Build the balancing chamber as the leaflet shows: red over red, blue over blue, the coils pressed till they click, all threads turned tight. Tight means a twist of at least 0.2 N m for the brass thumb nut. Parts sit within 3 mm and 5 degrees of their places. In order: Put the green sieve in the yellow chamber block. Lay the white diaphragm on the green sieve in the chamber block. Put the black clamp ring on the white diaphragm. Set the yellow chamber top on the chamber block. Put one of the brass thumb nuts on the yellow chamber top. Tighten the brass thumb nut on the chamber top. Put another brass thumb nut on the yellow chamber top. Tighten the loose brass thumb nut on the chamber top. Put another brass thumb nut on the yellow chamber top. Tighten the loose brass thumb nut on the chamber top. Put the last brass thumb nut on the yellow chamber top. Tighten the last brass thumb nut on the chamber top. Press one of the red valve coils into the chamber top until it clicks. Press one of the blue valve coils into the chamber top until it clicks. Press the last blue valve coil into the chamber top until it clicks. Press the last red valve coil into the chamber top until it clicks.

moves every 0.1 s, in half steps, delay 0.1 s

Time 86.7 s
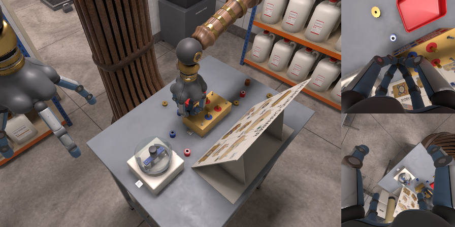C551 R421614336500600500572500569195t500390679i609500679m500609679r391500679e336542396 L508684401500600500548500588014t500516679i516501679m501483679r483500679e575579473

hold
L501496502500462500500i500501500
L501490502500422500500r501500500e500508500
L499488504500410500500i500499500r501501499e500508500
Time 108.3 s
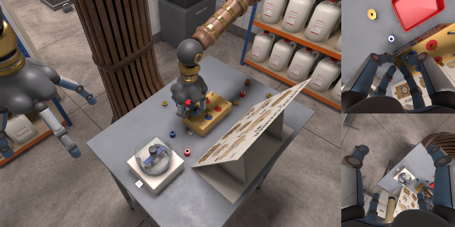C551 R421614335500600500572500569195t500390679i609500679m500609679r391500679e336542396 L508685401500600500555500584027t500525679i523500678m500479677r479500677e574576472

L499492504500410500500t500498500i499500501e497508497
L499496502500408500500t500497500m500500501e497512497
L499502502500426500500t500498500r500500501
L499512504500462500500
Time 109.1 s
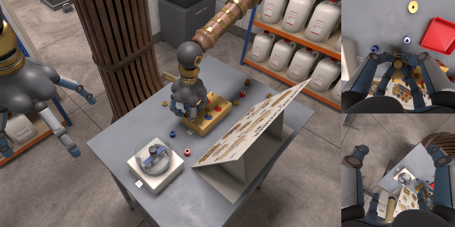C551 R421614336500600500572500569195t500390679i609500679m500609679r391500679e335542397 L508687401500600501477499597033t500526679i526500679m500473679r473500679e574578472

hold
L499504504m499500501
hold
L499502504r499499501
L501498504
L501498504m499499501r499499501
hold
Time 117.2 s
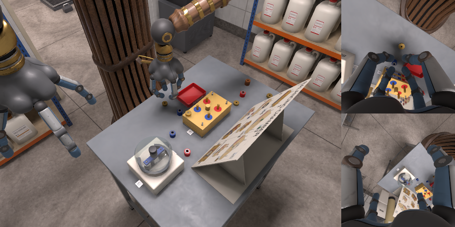C551 R420614336500600500572500569195t500390679i609500679m500609679r391500679e336542397 L487680424501600500454500589036t500528679i528499679m499473679r472500679e573573471

L481562524499434502500
L490554512499448502500
L496536505500466500500
L499518504500482500500
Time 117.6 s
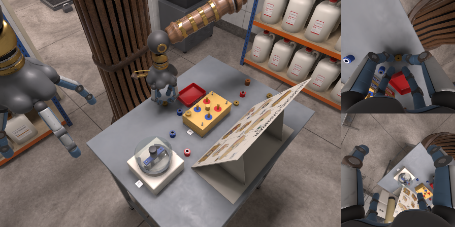C551 R421614336500600500572500569195t500390679i609500679m500609679r391500679e336542397 L482694429500600500416500555036t500528679i528500679m499473679r472500679e570584470

hold
hold
L501498502
hold
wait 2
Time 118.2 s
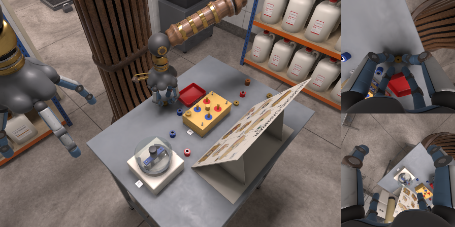C551 R421614336500600500572500569195t500390679i609500679m500609679r391500679e336542397 L482695429500600500414500551036t500528679i528500679m499473679r472500679e570586470

L499508504
L499520504
L499526502
L499524502
L499518504
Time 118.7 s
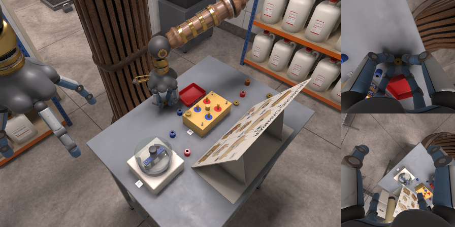C551 R421614336500600500572500569195t500390679i609500679m500609679r391500679e336542397 L482698429500600501414500551036t500528679i528500679m499473679r472500679e570589470

L499512504
hold
hold
hold
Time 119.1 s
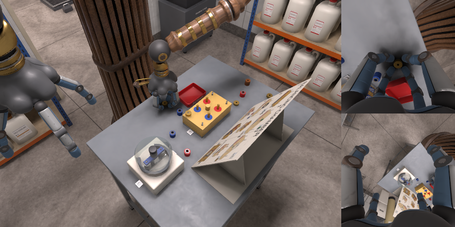C551 R421614336500600500572500569195t500390679i609500679m500609679r391500679e336542397 L482702429500600501414500551036t500528679i528500679m499473679r472500679e569591469

Lt500498500i498501500m501502500r503500500
Lt500495500i495500500m501504500r505500500
Li495500500m500505500r505500500
Lt500495500i495500500m500505500r505500500
Lt500495500i495500500m500505500r505500500
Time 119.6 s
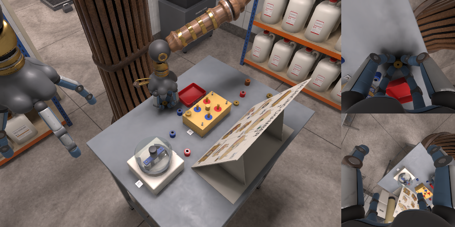C551 R421614336500600500572500569195t500390679i609500679m500609679r391500679e336542397 L482702429500600500414500551027t500524679i524500679m500477679r476500679e569591469

Li495500500m500505500r505500500
Lt500495500i495500500m500505500r506500500
Lt500498499i497500498m500503498r503500498
Lt500495497i493500495m500507495r508500495
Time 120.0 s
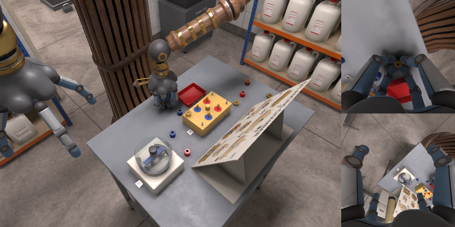C551 R421614336500600500572500569195t500390679i609500679m500609679r391500679e336542397 L482702429500600500414500551021t500520679i521500680m500480680r480500680e569590469

Lt500493495i488500493m500512493r512500493
Lt500492496
Lt500493496
hold
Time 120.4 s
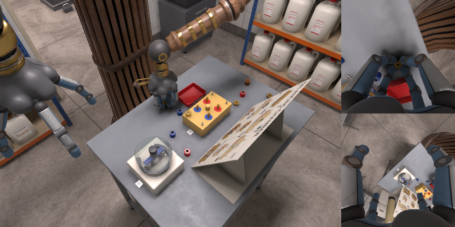C551 R421614336500600500572500569195t500390679i609500679m500609679r391500679e336542397 L482702429500600500414500551019t500519678i519500678m500481678r481500679e569591469

hold
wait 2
L501496502
L501490502
L499480502500498500500
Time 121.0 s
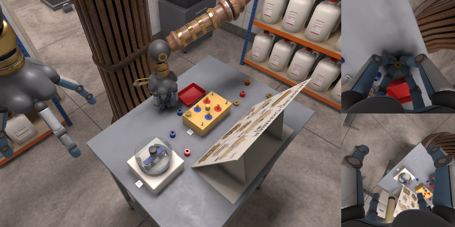C551 R421614336500600500572500569195t500390679i609500679m500609679r391500679e336542397 L482702429500600500414500551019t500519678i519500678m500481678r481501679e569590470

L501460502500492500500
L508440502500486500500
L526420497500476500500
L550410493500470500500
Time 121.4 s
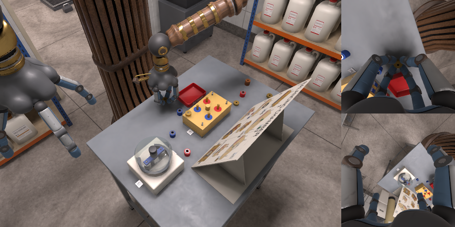C551 R421614336500600500572500569195t500390679i609500679m500609679r391500679e336542397 L483694429500600500411500546019t500519678i519500678m500481678r481501679e571586470

L574422487500466500500
L594442483500466500500
L607464480500466500500e550486558
L612482477500466500500e550494560
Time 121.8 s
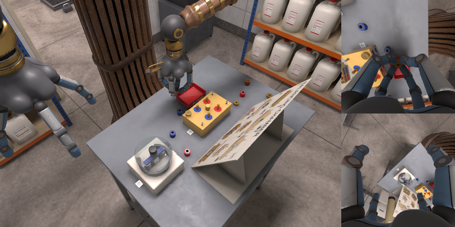C551 R421614336500600500572500569195t500390679i609500679m500609679r391500679e336542397 L499677426500600500402500522019t500519678i519500678m500481678r481501679e582575480

L614494478502466501500i489501495m501511495r512499494
L614496478500466500500
L612500479501466498500
L607502480501468498500
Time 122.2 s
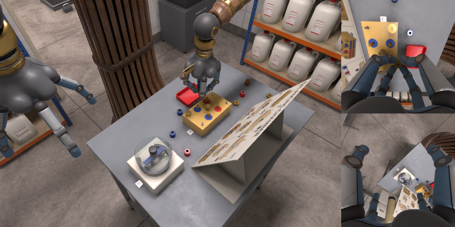C551 R421614336500600500572500569195t500390679i609500679m500609679r391500679e335542397 L524675420499600500400499496019t500519678i520500679m500481679r481500679e592573494

L592506484498472499500
L572508487498478499500
L548510493501486498500
L526508497501492498500
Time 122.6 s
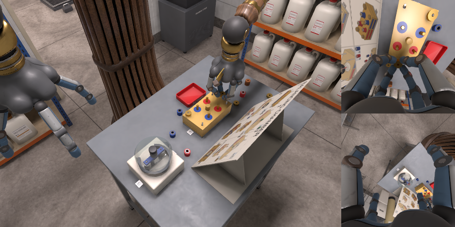C551 R421614336500600500572500569195t500390679i609500679m500609679r391500679e335542397 L545676416499600500403499474019t500519678i520500679m500481679r481500679e597574501

L511504499499496498500
L504500501
hold
hold
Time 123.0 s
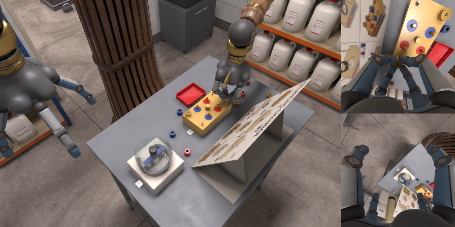C551 R420614336500600500572500569195t500390679i609500679m500609679r391500679e335542397 L548678415500600500405500470019t500519678i520500679m500481679r481500679e597575502

hold
hold
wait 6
L499504504
L501508504
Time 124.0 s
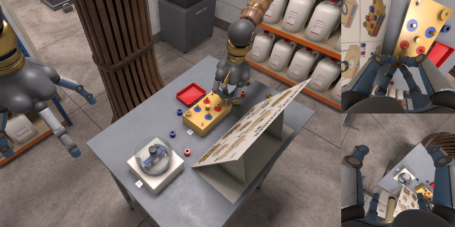C551 R421614336500600500572500569195t500390679i609500679m500609679r391500679e335542397 L549678415500600500404500470019t500519678i520500679m500481679r481500679e597575502

L501510502
L499510502i489500494m500511494r511500494
L499508504
L499508504
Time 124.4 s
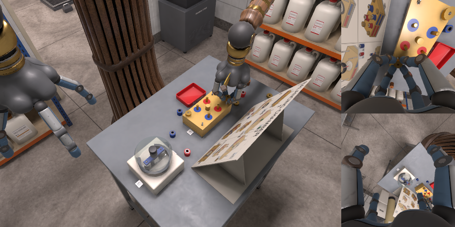C551 R421614336500600500572500569195t500390679i609500679m500609679r391500679e335542397 L549680415500600500404500470019t500519678i520500679m500481679r481500679e597576502

L499508504
L499508504
L499508502
L499510502
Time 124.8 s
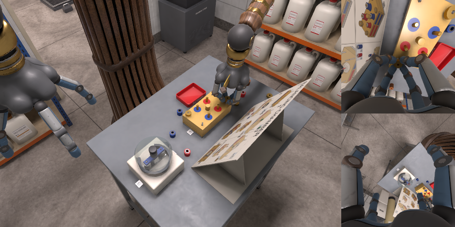C551 R421614336500600500572500569195t500390679i609500679m500609679r391500679e335542397 L549682415500600500405500470019t500520678i520500679m500481678r481500679e597577501

L499510502
L499508502
L499508504
L499506504498520499500
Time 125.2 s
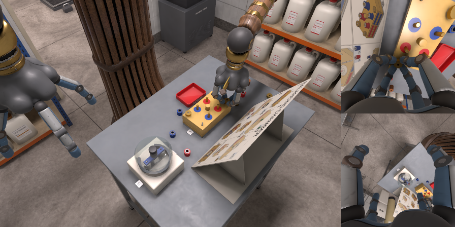C551 R421614336500600500572500569195t500390679i609500679m500609679r391500679e335542397 L549685415500600500404500470019t500520678i520500679m500481678r481500679e596579501

L499502504500558500500
L499498504500584500500
L499498504500592500500
L499498504500592500500
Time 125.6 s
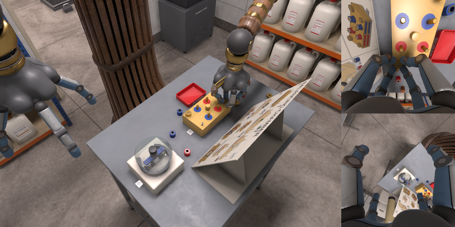C551 R421614336500600500572500569195t500390679i609500679m500609679r391500679e335542397 L549686415500600500400500508019t500519678i520499679m500481679r481501678e596578501

L499498504500570500500
L499498504500532500500
L499498504500508500500
Li489502494
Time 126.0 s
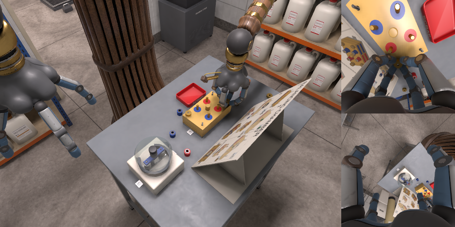C551 R421614336500600500572500569195t500390679i609500679m500609679r391500679e335542397 L549686415500600500417500555019t500519678i520499679m500480679r481501679e596577500

hold
Lt500497498i494501497m500506497r505500497
Lt500499500i500499500m500501500r501500500
Lt500501500i501500500m500499500r499500500
Lt500502500i502500500m500498500r499500500
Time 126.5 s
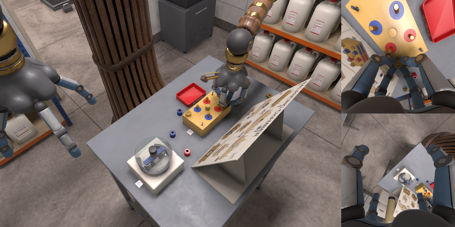C551 R421614336500600500572500569195t500390679i609500679m500609679r391500679e335542397 L549686415500600500417500556021t500520678i521499679m500479679r480500679e596577500

Lt500502499i502500499m500498499r498500499
Lt500502500i501500500
Lt500501500r499500500
hold
L501494502i501500500r499500500
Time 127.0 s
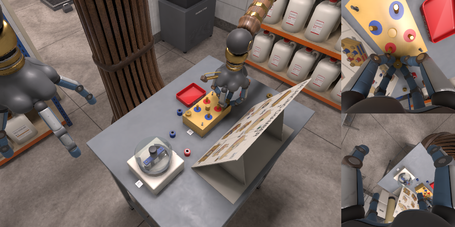C551 R421614336500600500572500569195t500390679i609500679m500609679r391500679e335542397 L549686415500600500417500555025t500522678i523499679m500477678r478500678e596577500

L501486502i501501500m500499500r499500500
L499480502t500501500
L499478502t500501501
L499482502
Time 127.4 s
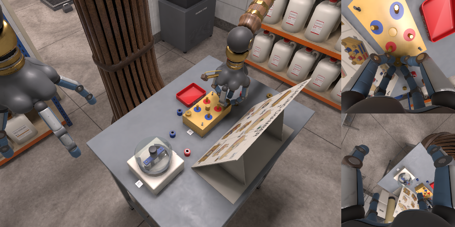C551 R421614336500600500572500569195t500390679i609500679m500609679r391500679e335542397 L549684415500600500417500555026t500522678i523499679m500477678r477500678e596576500

hold
Lr499500500
hold
hold
L499498504500460500500t500495500i495500500m500504501r504500501
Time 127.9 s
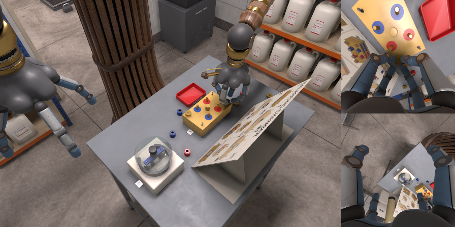C551 R421614336500600500572500569195t500390679i609500679m500609679r391500679e335542397 L549682415500600500417500555027t500523679i524500679m500476678r476500678e596574501

L499498504500422500500e500512500
L499498502500410500500t500494500i495500500m500505500r505500500
L501498502500408500500t500498499i497500499m500503499r503500499
L501496502498408499500t500491495i488500493m500513493r513500493
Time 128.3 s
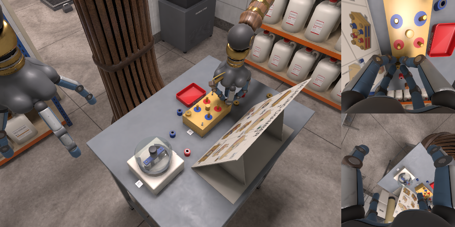C551 R421614336500600500572500569195t500390679i609500679m500609679r391500679e335542397 L549682415500600501401500511019t500518679i519500679m500480679r480500679e596576501

L499498504498410499500t500498499i498500499m500502499r503500499
L497498503500410500500t500493497i491500495m500510495r510500495
L499498502500408500500t500490494i485500491m500515491r515500491
L499498502498408499500t500487492i480500488m500519488r519500487e499516502
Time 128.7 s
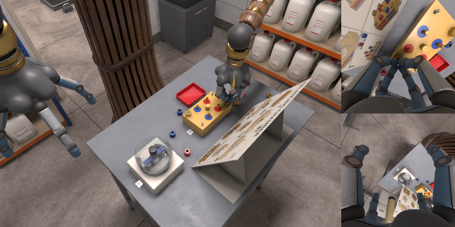C551 R421614336500600500572500569195t500390679i609500679m500609679r391500679e335542397 L549681415500600500423500437005t500512676i512500675m500488675r488500676e597576501

Re504500493 L499498502498410499500t500492496i488500493m500511493r512500493
L501500504500410500500t500499500i498500499m500502499r503500499e499510498
L501502504500408500500t500504502i504500502m500496502r496500502
L499496502500408500500t500505502i506500503m500494503r494500503
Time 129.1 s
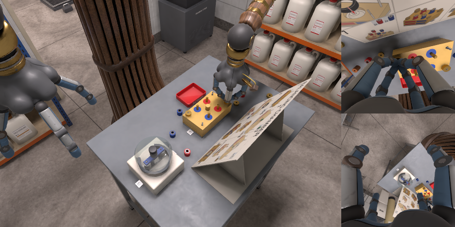C551 R421614336500600500572500569195t500390679i609500679m500609679r391500679e335542397 L549681415500600500482500402004t500512676i511500675m500488675r489500676e597579502

L499498504500408500500t500504502i505500503m500495503r495500503
L499498502500410500500
L499498502500410500500r499500501
L501498504500408500500i500500501m500500501
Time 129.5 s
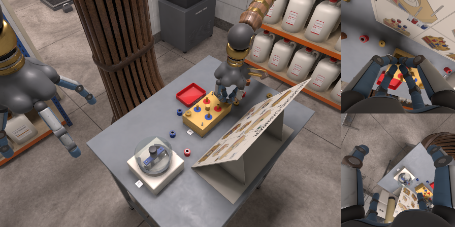C551 R421614336500600500572500569195t500390679i609500679m500609679r391500679e335542397 L549681415500600500551500414014t500516679i516500678m500483678r483500679e597580502

L499498504500408500500r501500500
L499500504500410500500e498518499
L499500502500410500500
L501498502500408500500
